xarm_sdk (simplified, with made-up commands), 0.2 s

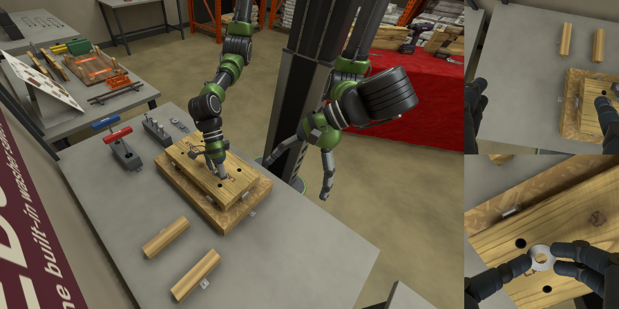R 548 78 950, 1 -1 -100, -33 -94 1, 20, tips 0 -19 129, 12 17 130, -12 20 131. L 509 328 1132, 47 4 -88, 9 -100 0, 126, tips 0 75 145, 12 -73 147, -12 -74 147. Base. Camera 834 429 1525, -49 -47 -73, -71 71 2
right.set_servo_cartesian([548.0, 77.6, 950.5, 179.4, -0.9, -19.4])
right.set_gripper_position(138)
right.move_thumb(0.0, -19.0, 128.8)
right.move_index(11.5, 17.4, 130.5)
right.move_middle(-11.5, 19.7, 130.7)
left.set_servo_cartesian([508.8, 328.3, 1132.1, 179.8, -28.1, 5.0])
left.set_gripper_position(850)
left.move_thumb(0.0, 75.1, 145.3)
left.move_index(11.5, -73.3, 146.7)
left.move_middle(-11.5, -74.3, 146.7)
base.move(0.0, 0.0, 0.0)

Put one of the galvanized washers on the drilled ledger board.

right.set_servo_cartesian([561.8, 107.6, 935.6, 179.8, -0.2, -20.0])
right.set_gripper_position(37)
right.move_thumb(0.0, -15.5, 127.3)
right.move_index(11.5, 16.9, 129.9)
right.move_middle(-11.5, 16.1, 129.3)
left.set_servo_cartesian([508.7, 328.6, 1132.0, 179.8, -28.1, 5.0])
left.move_thumb(0.0, 75.5, 145.2)
left.move_index(11.5, -73.7, 146.2)
left.move_middle(-11.5, -74.2, 146.8)
